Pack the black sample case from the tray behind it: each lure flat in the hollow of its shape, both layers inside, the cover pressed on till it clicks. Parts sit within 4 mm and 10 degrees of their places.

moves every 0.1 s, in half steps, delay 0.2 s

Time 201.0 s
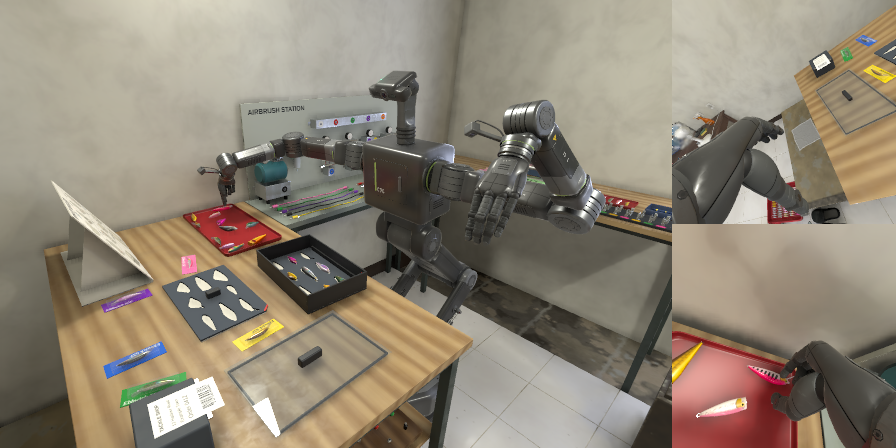C524 R372643635500600495456504589013t515527624i515567626m506543574r490540566l478539560e455580647 L575572413500600500565500576096t515512623i521394624m504394625r487393622l472396602e644577450

R501514496
R503504492500500500500
R506498491
R508498489
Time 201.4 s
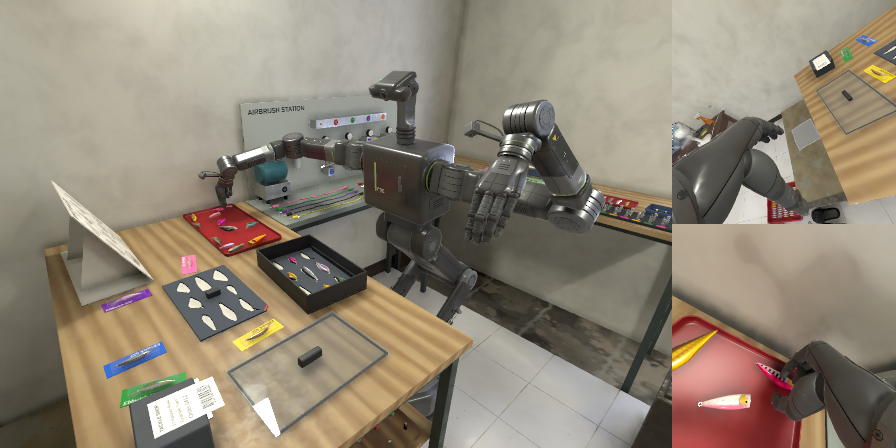C524 R371647635502600495448505585013t515527624i515567626m506543574r490540566l478539560e455581647 L575572413500600500565500576096t515512623i521394624m504394625r487393622l472396602e644577450

R506500489
R505498493e500490500
R503496494e502490500
R502490498500502500500
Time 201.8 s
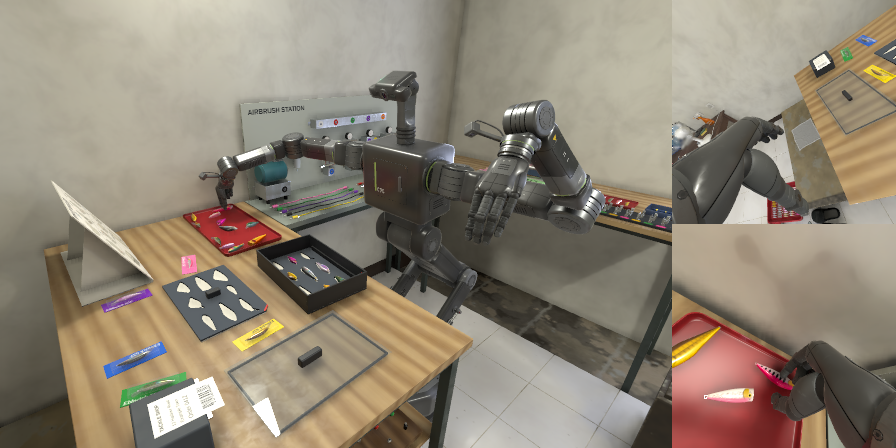C524 R373647633502600495448505585013t515527624i515567626m506543574r490540566l478539560e455580647 L575572413500600500565500576096t515512623i521394624m504394625r487393622l472396602e644577450

R504478499499512504500
R510464500501524508500
R522466501502540512500
R530474501502548514500
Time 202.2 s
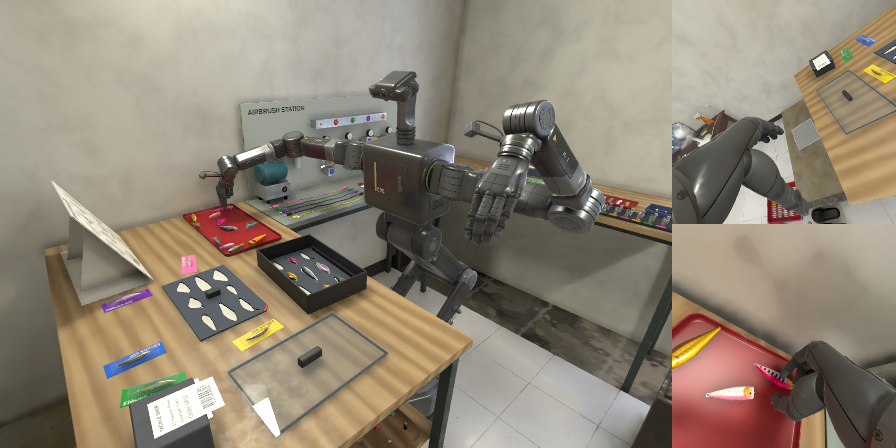C524 R374643633499600495455504589013t515527624i515567626m506543574r490540566l478539560e455579648 L574572413500600500565500576096t515512623i521394624m504394625r487393622l472396602e644577450

R522486501502536511500
hold
hold
R500500498
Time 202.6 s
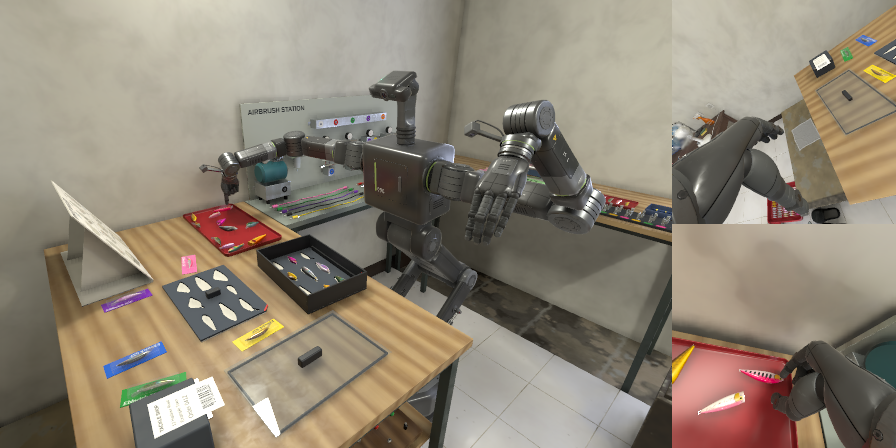C524 R377640633491600498476500597013t515527624i515567626m506543574r490540566l478539560e456579648 L575572413500600500565500576096t515512623i521394624m504394625r487393622l472396602e644577450

R500500498500500500500
hold
hold
R500498500
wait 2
R491504505501486496500
R480510509501472492500
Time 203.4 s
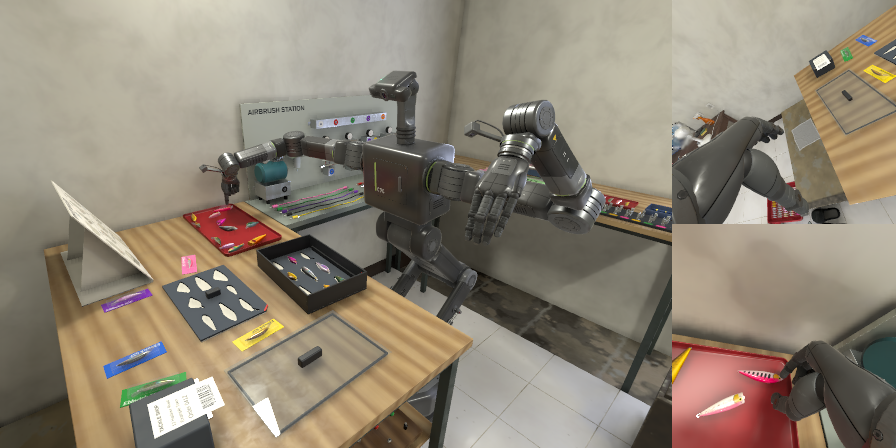C524 R377640633491600498476500597013t515527624i515567626m506543574r490540566l478539560e456579648 L575572413500600500565500576096t515512623i521394624m504394625r487393622l472396602e644577450

R474516512504460490500
R474518512506456491500
R480526509505464493500
R487532506503476494500
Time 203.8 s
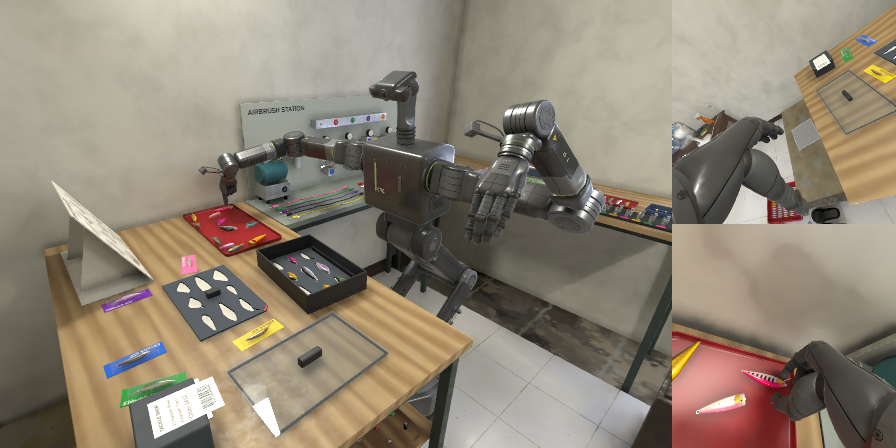C524 R373643635498600498454501589013t515527624i515567626m506543574r490540566l478539560e456580648 L575572413500600500565500576096t515512623i521394624m504394625r487393622l472396602e644577450

R493530503
R498524502t500502500i500497500
R500514498t500504500i500495500
R500508498t500504500i500494500
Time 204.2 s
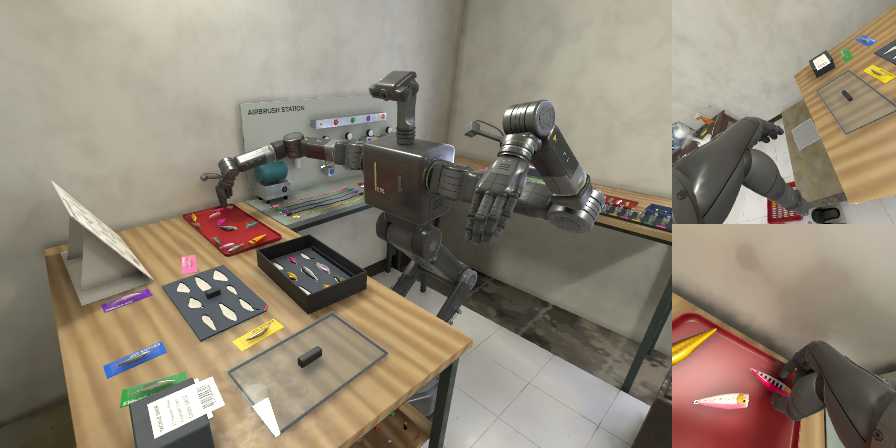C524 R371649636501600500445501583013t515527624i515567626m506543574r490540566l478539560e455581648 L575572413500600500565500576096t515512623i521394624m504394625r487393622l472396602e644577450

Rt500504500i500494500
Rt500499500i501494500
Rt500503499i500495498m500500499
Rt501508498i501492497m500500497r500500497l501500497
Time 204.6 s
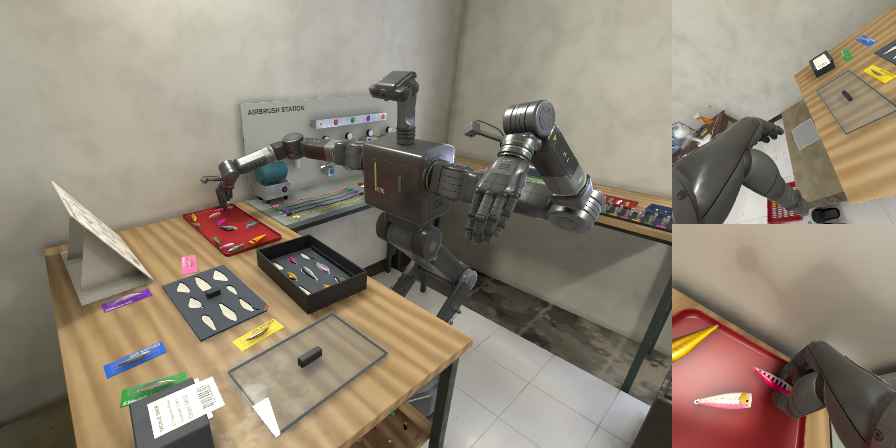C524 R371650636500600500445501583008t515530624i515562626m506543574r490540566l478539560e455581647 L575572413500600500565500576096t515512623i521394624m504394625r487393622l472396602e644577450

Rt501510497
Rt501510498i501493498m500500497r500500497
R500496500m500500497r500500497l501500497
R500482500i501492498m500500497r500500497
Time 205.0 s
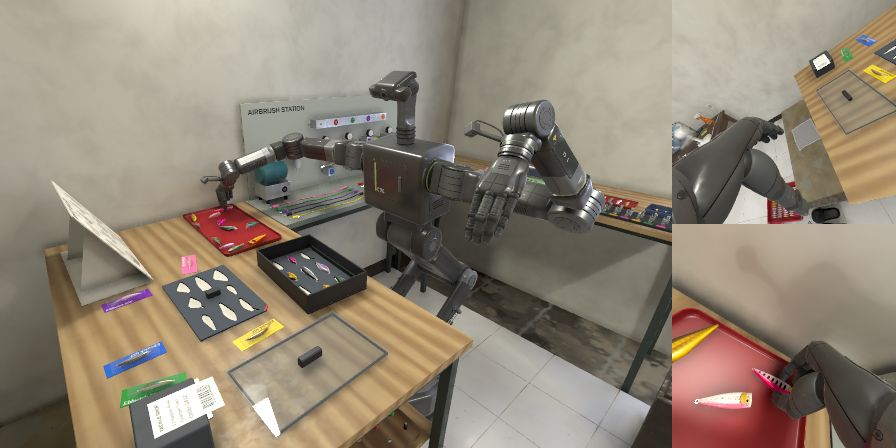C524 R372650636500600500445501583007t515530624i515560625m506543572r490540564l479539557e455581647 L575572413500600500565500576096t515512623i521394624m504394625r487393622l472396602e644577450

R502460498500496500500m500500497r500500497
R508428487500484500500m500500497r500500497l500500498
R518406473500470500500
R532406452500456500500m500500497r500501497l500501498
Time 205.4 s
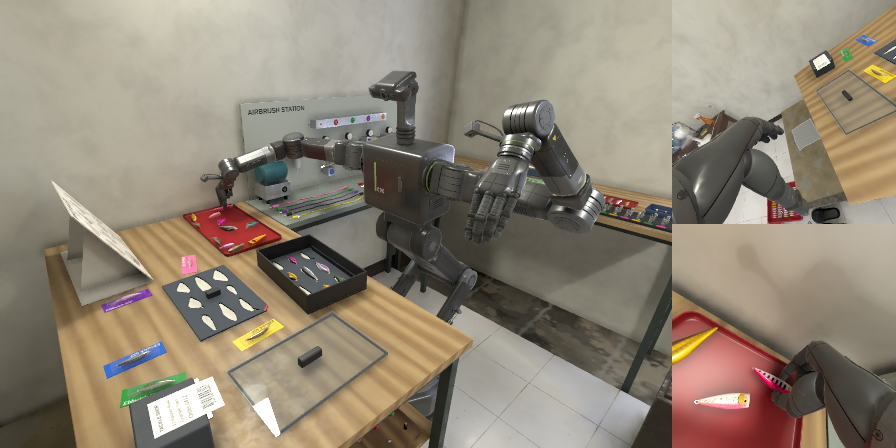C524 R372643635501600500441501581007t515531624i515561626m506544568r490540560l479539554e457580650 L574572413500600500565500576096t515512623i521394624m504394625r487393622l472396602e644577450

R545422434500444500500
R553444419500436500500m500500497l500501499
R556464416500432500500
R554480415500430498500m500501498r499501499l500501499
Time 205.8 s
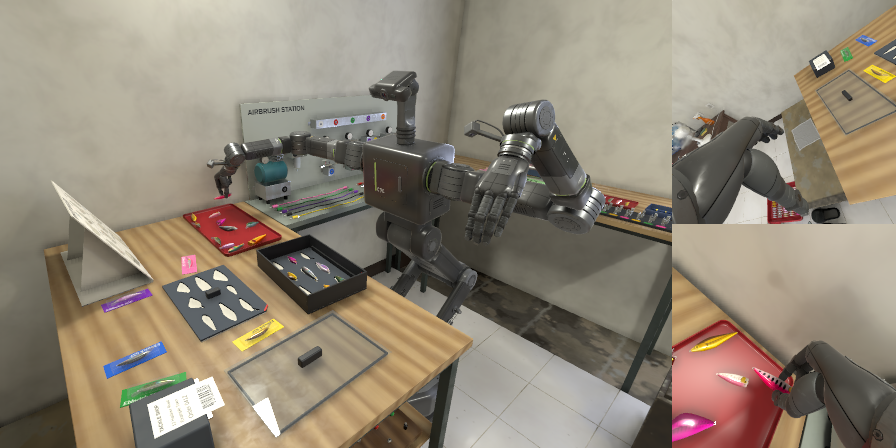C524 R379628625500600500420500560007t515531624i515561626m507544565r490541557l479540552e464580658 L575572413500600500565500576096t515512623i521394624m504394625r487393622l472396602e644577450

R554492415500428498500
R554498417498428498500
R553500419498426498500r500502499
R551500423498426498500
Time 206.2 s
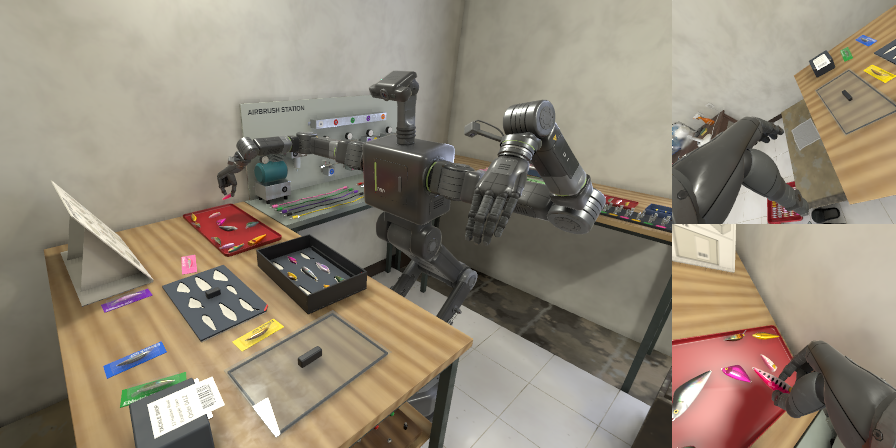C524 R389625609501600501401500516007t515531624i515561626m507545563r490541556l478541551e468581662 L575572413500600500565500576096t515512623i521394624m504394625r487393622l472396602e644577450

R548500425498426498500
R546500426498426498500
R546500428500426500500
R546500428500424500500
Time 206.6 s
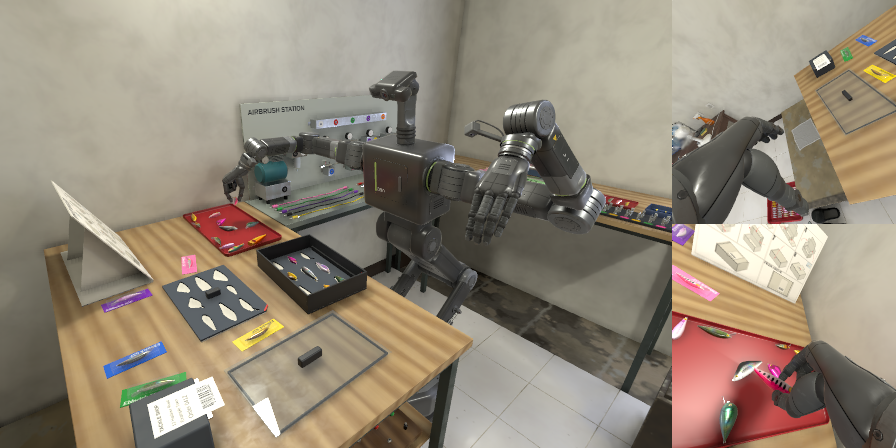C524 R400625593501600501406502465007t515531624i515561626m507545563r490543556l478541551e470581664 L575572413500600500565500576096t515512623i521394624m504394625r487393622l472396602e644577450

R546500428500424498500
R543500430500424498500
R543500430500424498500
R543498432498424500500e467484464 Le500502500
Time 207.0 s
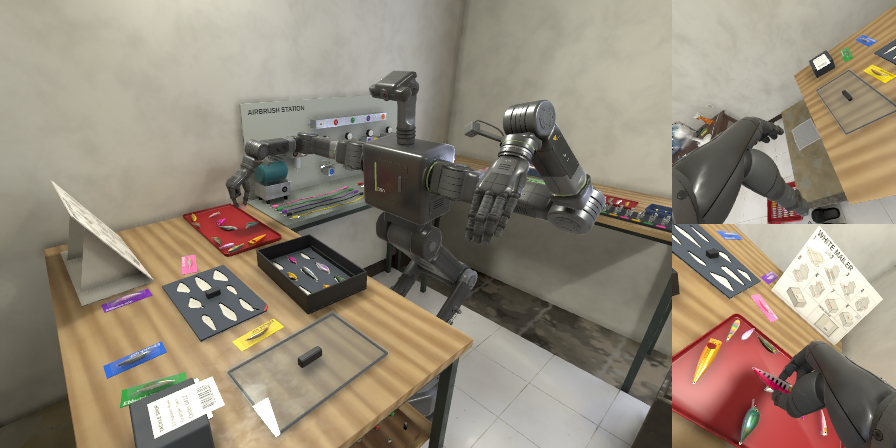C524 R409625579501600502436502423007t515531624i515561626m507545563r490543556l478541551e466580660 L575572413500600500565500576096t515512623i521394624m504394625r487393622l472396602e644577450

R545498432498424500500e464478458
R543496434500426500500
R545502432502424498500
R545502432500424500500
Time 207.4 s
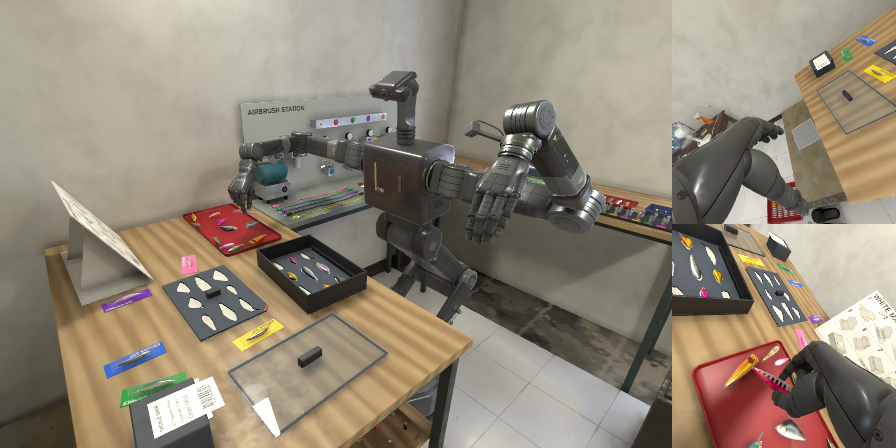C524 R418624565500600502483502401007t515531624i515561626m507545563r490543556l478541551e459577652 L575572413500600500565500576096t515512623i521394624m504394625r487393622l472396602e644577450

R545500430500424500500
R545500432500424500500e456484418
R545500430500424500500
R545500430500424500500
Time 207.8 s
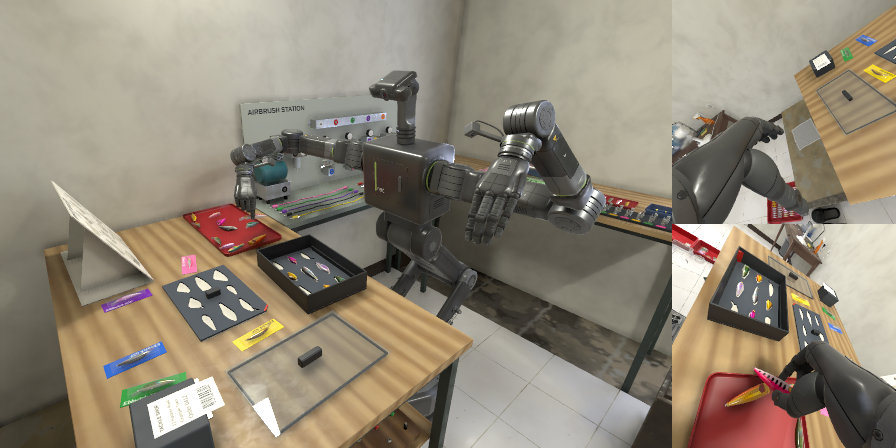C524 R427625551499600503534503406007t515531624i515561626m507545563r490543556l478541551e450574638 L575572413500600500565500576096t515512623i521394624m504394625r487393622l472396602e644578450

R548500429500424500500
R550502429500424500500e473498390
R550504427500426500500e480498383
R550506425500426500500e489496379
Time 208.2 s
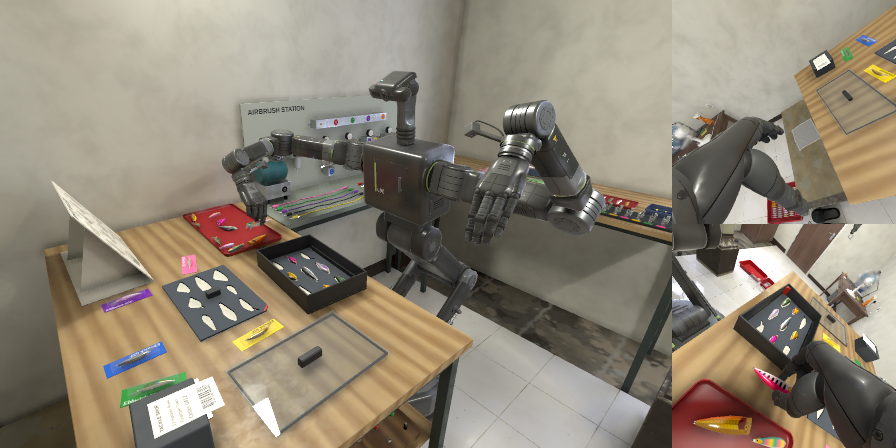C524 R436625537498600502577503436007t515531624i515561626m507545563r490543556l478541551e443573617 L575572413500600500565500576096t515512623i521394624m504394625r487393622l472396602e644578450

R551508423500426500500e498500372
R553508423500428500500e507504367
R555510420500430500500e518508363
R555512418500432500500e530508363
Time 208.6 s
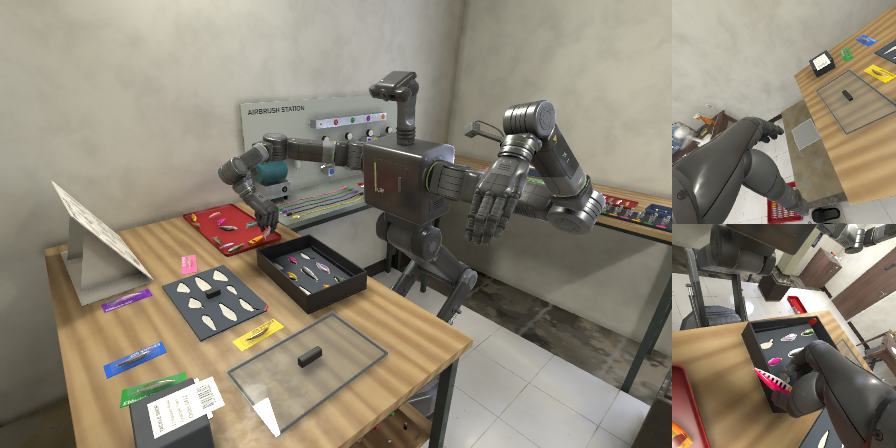C524 R447627519497600501599503488007t515531624i515561626m507545563r490543556l478541551e442573592 L575572413500600500565500576096t515512623i521394624m504394625r487393622l472396602e644577450

R558514416500432502500e544506365
R560516412500436502500e556514361
R560518412500440502500e570516367
R553516423498452500500e570512390
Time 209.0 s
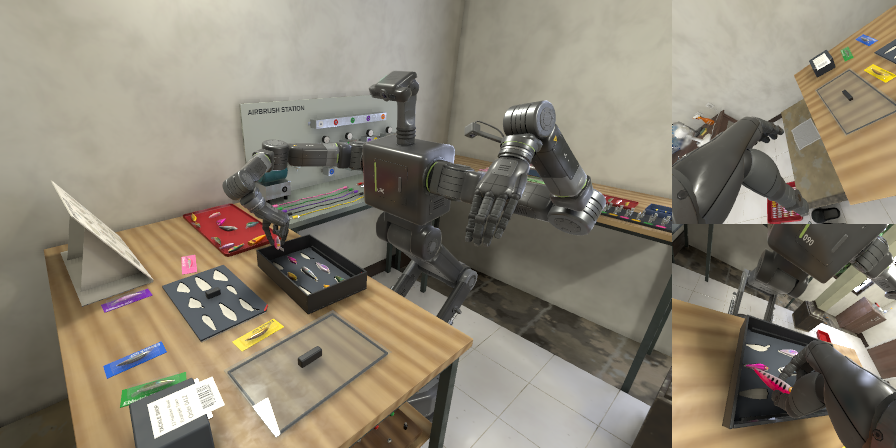C524 R457630504497600500595503530007t515531624i515561626m507545563r490543556l478541551e449575565 L575572413500600500565500576096t515512623i521394624m504394625r487393622l472396602e644578450

R542512442498466500500
R523508469500482500500
R510502489
hold
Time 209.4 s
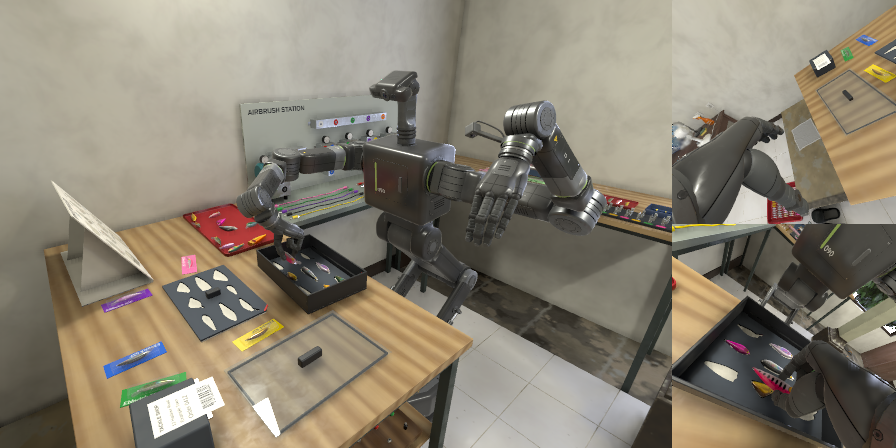C524 R467633489497600499582503557007t515531624i515561626m507545563r490543556l478541551e461578547 L575573413500600500565500576096t515512623i521394624m504394625r487393622l472396602e644577450

R499498504498500502500
hold
hold
hold
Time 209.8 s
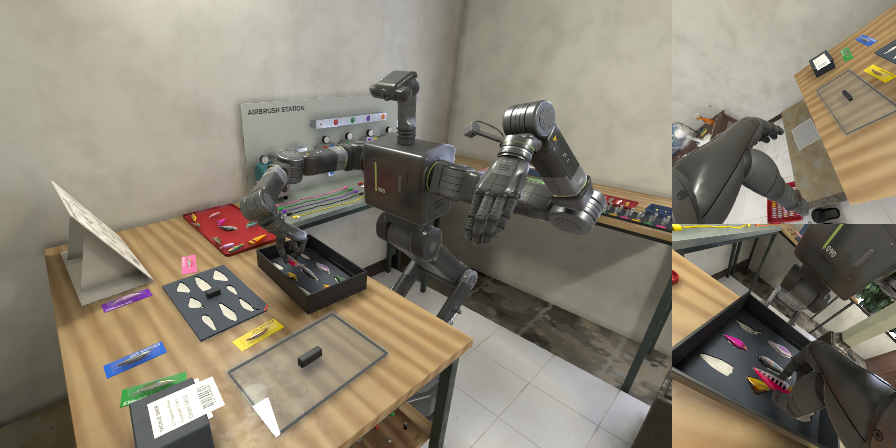C524 R467633489497600498582504558007t515531624i515561626m507545563r490543556l478541551e461577547 L574572413500600500565500576096t515512623i521394624m504394625r487393622l472396602e644577450

hold
hold
R499496506
hold
hold
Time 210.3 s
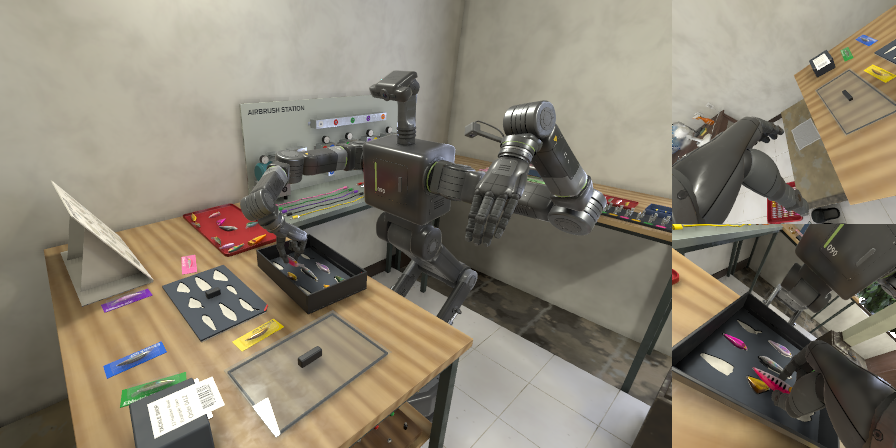C524 R467633489497600498581504558007t515531624i515561626m507545563r490543556l478541551e461577547 L575572413500600500565500576096t515512623i521394624m504394625r487393622l472396602e644577450

hold
B500501500
B500508500
B501520500
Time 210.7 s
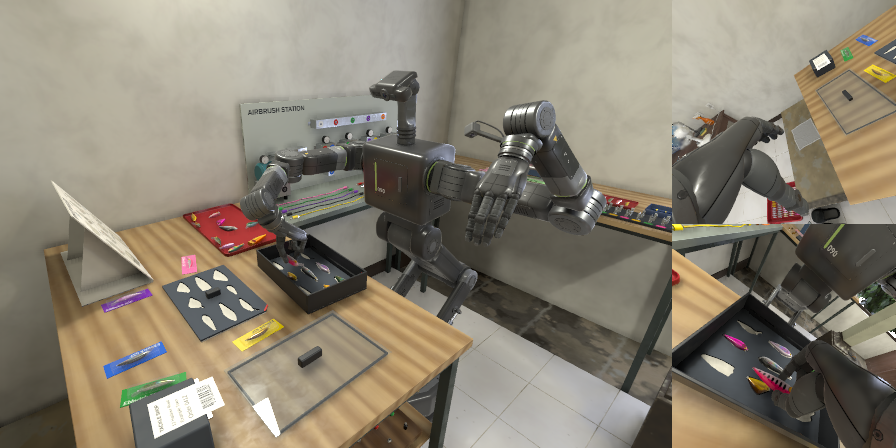C524 R467633489497600498582504558007t515531624i515561626m507545563r490543556l478541551e461577547 L575572413500600500565500576096t515512623i521394624m504394625r487393622l472396602e644577450

B501533499
B501541499
B501543500
B501538500
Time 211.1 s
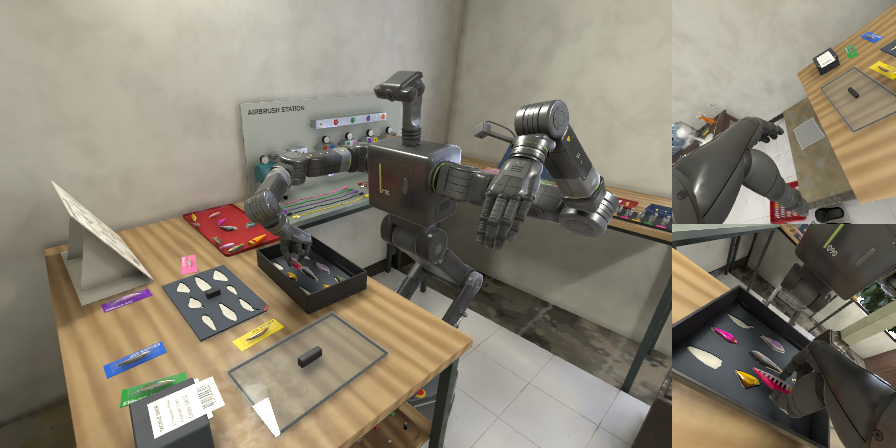C524 R474633480497600498582504558007t515531624i515561626m507545563r490543556l478541551e469577537 L581572403500600500565500576096t515512623i521394624m504394625r487393622l472396602e651577440

B501527500
B500512500
R492498513498500498500
hold
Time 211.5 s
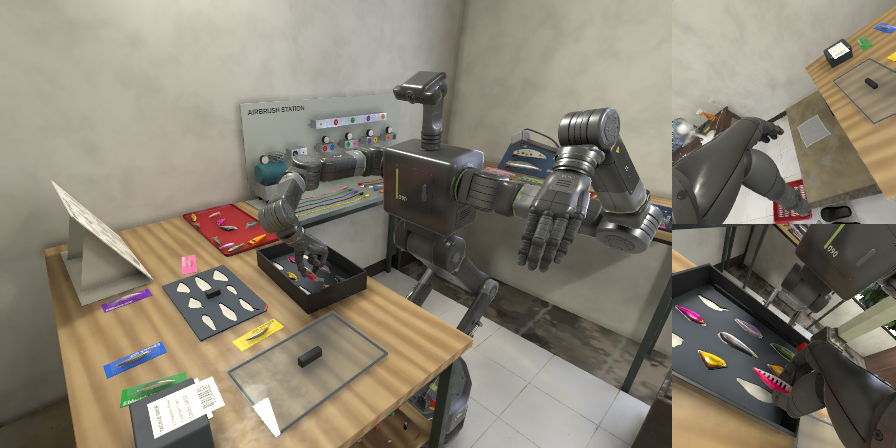C524 R483633469496600499582504558007t515531624i515561626m507545563r490543556l478541551e476577528 L590573392499600501565500576096t515512623i521394624m504394625r487393622l472396602e658577430

hold
hold
hold
hold
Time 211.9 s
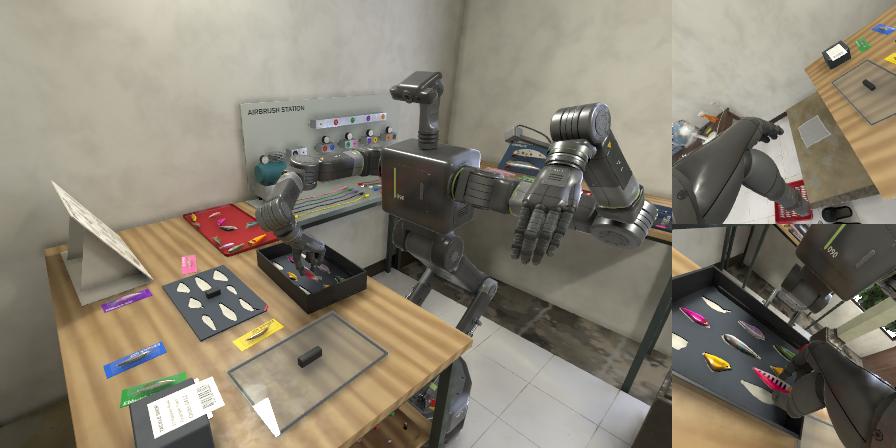C524 R482633470497600498582503558007t515531624i515561626m507545563r490543556l478541551e476577528 L589572394500600500565500576096t515512623i521394624m504394625r487393622l472396602e658577431

R497498504
hold
hold
hold
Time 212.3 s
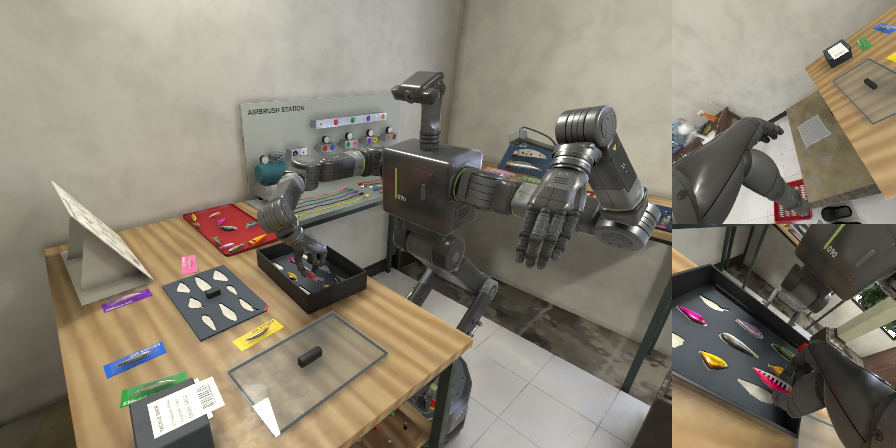C524 R482633470497600498582503558007t515531624i515561626m507545563r490543556l478541551e476577528 L589572393500600500565500576096t515512623i521394624m504394625r487393622l472396602e659577431

hold
hold
hold
hold
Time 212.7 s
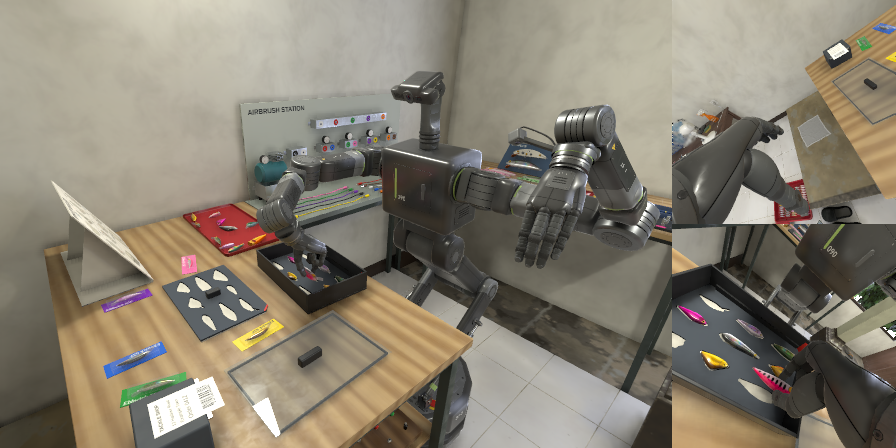C524 R482633470497600498582503558007t515531624i515561626m507545563r490543556l478541551e476577528 L589572393500600500565500576096t515512623i521394624m504394625r487393622l472396602e659577431

R498520502497500504500
R496544499495500505500
R498558500
R500556500498500502500
R500542500
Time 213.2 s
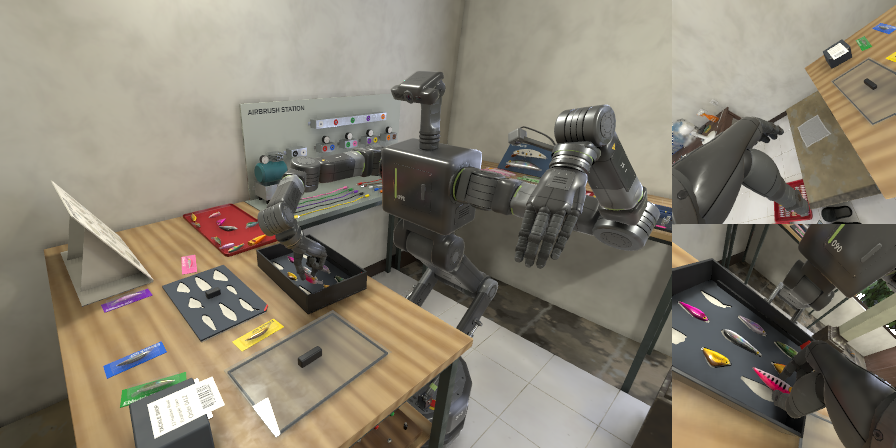C524 R481640470495600496581506558007t515531624i515561626m507545563r490543556l478541551e476581528 L589572393500600500565500576096t515512623i521394624m504394625r487393622l472396602e659577431

R500528502t500506498i501494498
R500514502t500502499i500498499
R501508504t500499500i500501500
Rt500499500i500501500
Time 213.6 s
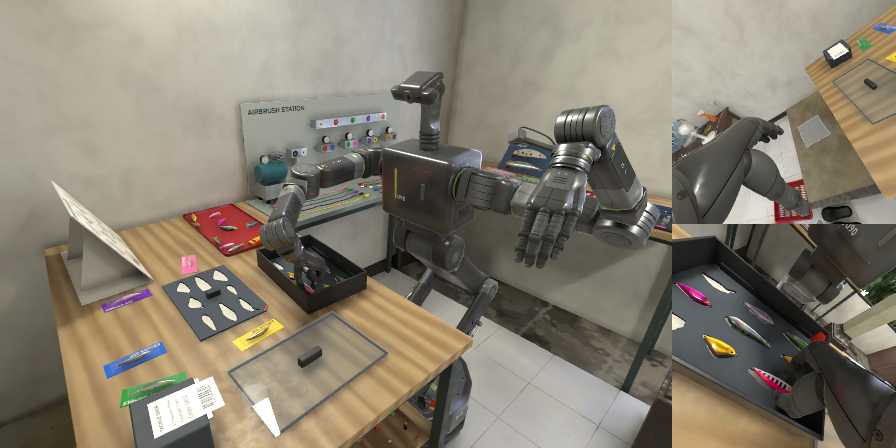C524 R481647469495600496581507558008t515530624i515561626m507545563r490543556l478541551e476585528 L589572393500600500565500576096t515512623i521394624m504394625r487393622l472396602e659577431

Rt500498500i500502500
R501496504t500498500i499502500
R505496505t500497500i499503500
Rt500499500i500503500m500499505r500498504l500500503
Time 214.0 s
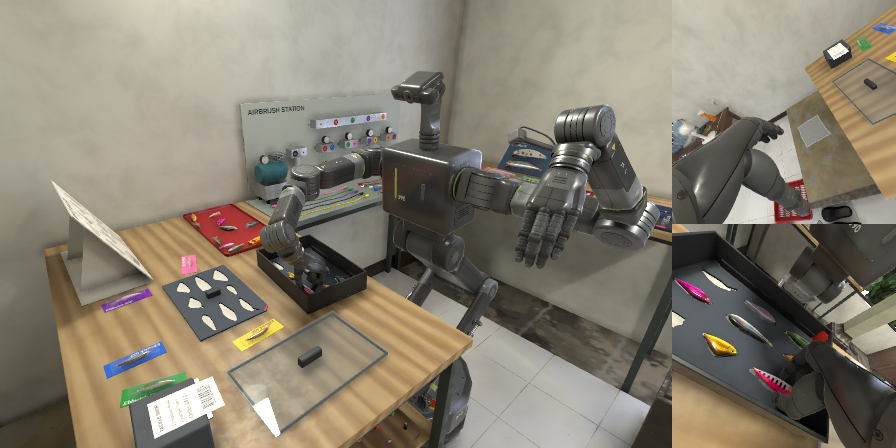C524 R481648470494600496581507558011t515528624i515564626m507545563r490543556l478541551e476585528 L589572393500600500565500576096t515512623i521394624m504394625r487393622l472396602e659577431

Rm500499504r500499504l500499503
Rm500499508r500498507l501498506
hold
Rm500501504r500500503l500500503
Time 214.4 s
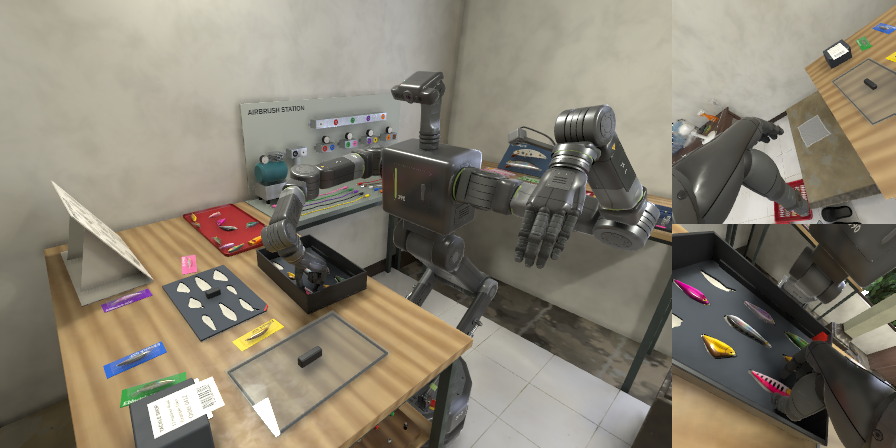C524 R482648470494600496581507558013t515527624i515567626m507544567r490542559l478541554e476585528 L589572393500600500565500576096t515512623i521394624m504394625r487393622l472396602e659577431

R499484504m500500502r500500502l500500502e500484500
R499458504m500500502r500500502l500500502
R492428515500506500500
R479408533500518500500m499500502r500500501
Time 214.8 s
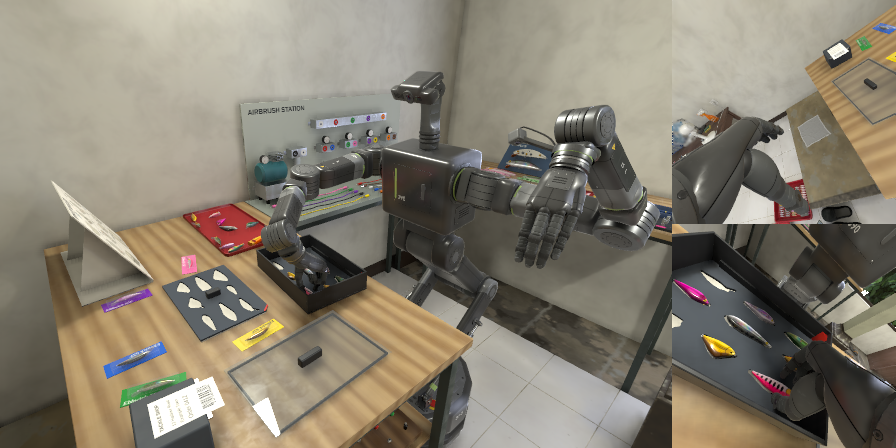C524 R482644470494600496581507558013t515527624i515567626m507543572r490541565l478539559e475583529 L589572393500600500565500576096t515512623i521394624m504394625r487393622l472396602e659577431

R458408558500532500500e448450575
R443428580500546500500e439456604
R435456593500556498500e439474620
R432476597502564498500e448488627
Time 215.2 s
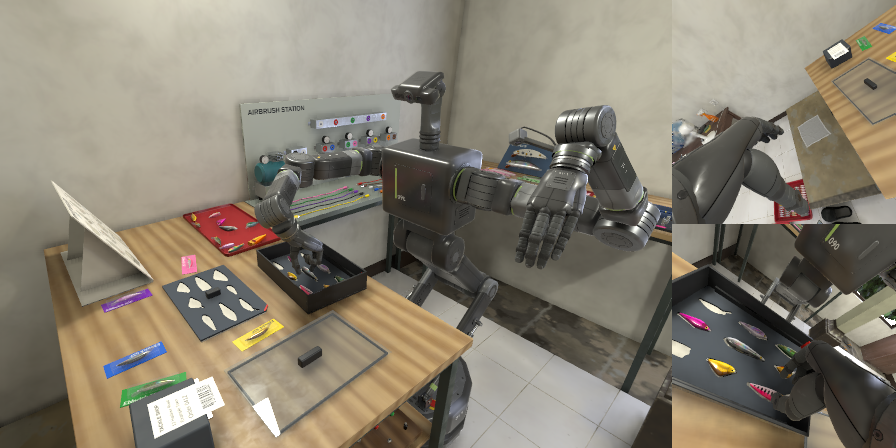C524 R475628479493600497591507541013t515527624i515567626m506543574r490541565l478539559e466574542 L589572393500600500565500576096t515512623i521394624m504394625r487393622l472396602e658577430

R435490593502566498500e460496627
R437494589502568498500e470500625
R438498587500570498500e480502626
R438498587500572498500e490500626
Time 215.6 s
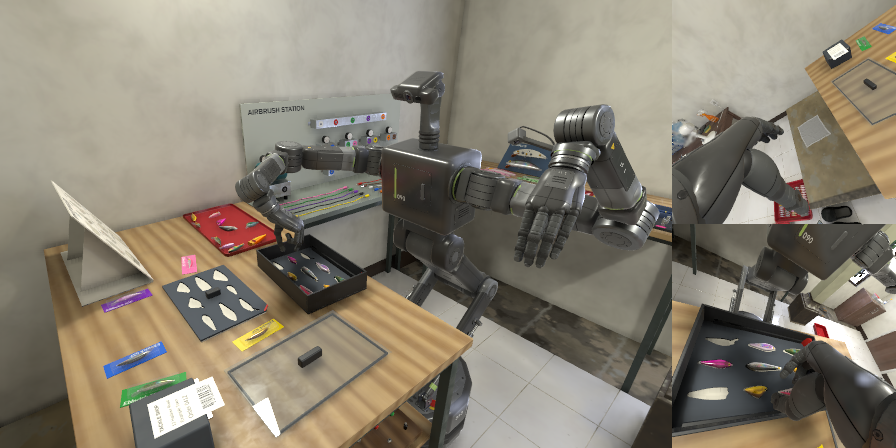C524 R462625498494600501600506497013t515527624i515567626m506543574r490541565l478539559e457572568 L589572393500600500565500576096t515512623i521394624m504394625r487393622l472396602e659577431

R440498586500572498500e499498619
R442500584500574498500
R443498580500574498500
R443498580500574498500
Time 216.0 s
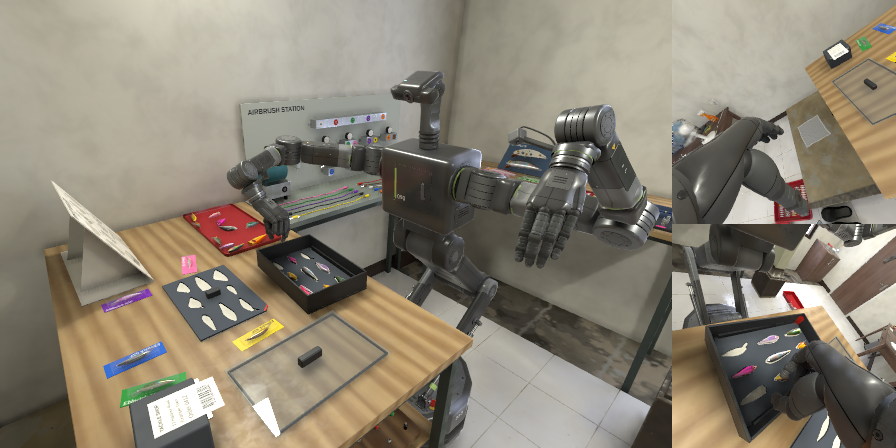C524 R451625513496600504589505455013t515527624i515567626m506543574r490541565l478539559e457572593 L589572393500600500565500576096t515512623i521394624m504394625r487393622l472396602e659578431

R443498578500574498500
R443500578500574498500
R443500576500576498500e537504589
R445500576500576498500e540506581
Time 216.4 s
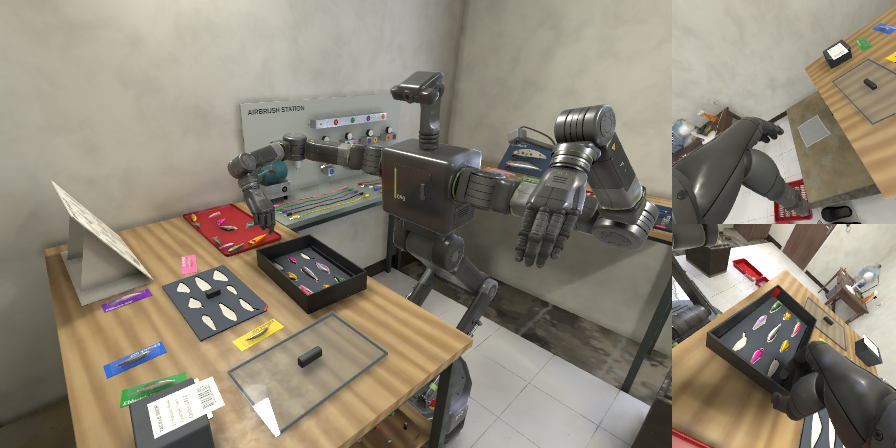C524 R439625530500600505550504413013t515527624i515567626m506543574r490541565l478539559e462574613 L589572394500600500565500576096t515512623i521394624m504394625r487393622l472396602e659577431

R446498574498576498500e542508578
R446498574498576498500e542510569
R448498575498576498500
R448498575498576500500
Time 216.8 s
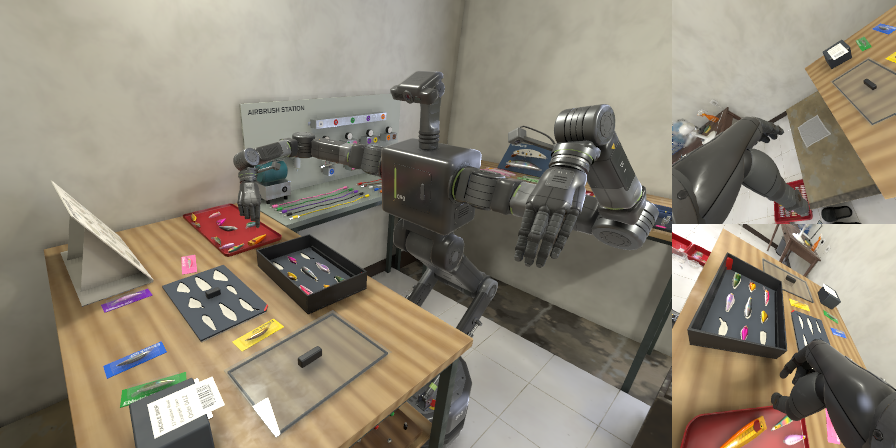C524 R429625544504600503506503400013t515527624i515567626m506543574r490541565l478539559e471576629 L589572394500600500565500576096t515512623i521394624m504394625r487393622l472396602e659577431

R446498574498576500500
R446500574500574500500
R446500574500574498500
R445498576498576500500
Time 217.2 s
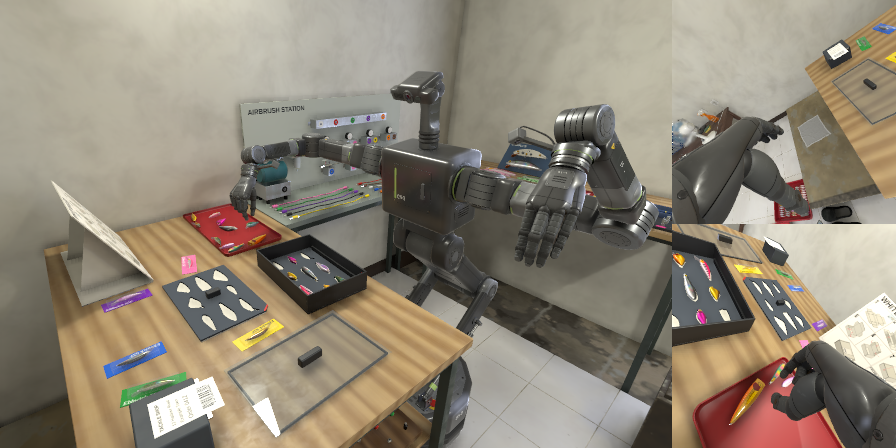C524 R419625559506600499455502411013t515527624i515567626m506543574r490541565l478539559e479579638 L589572394500600500565500576096t515512623i521394624m504394625r487393622l472396602e659577431

R443500578498576500500
R443502578498574500500
R443504578500574500500
R443508580500574500500
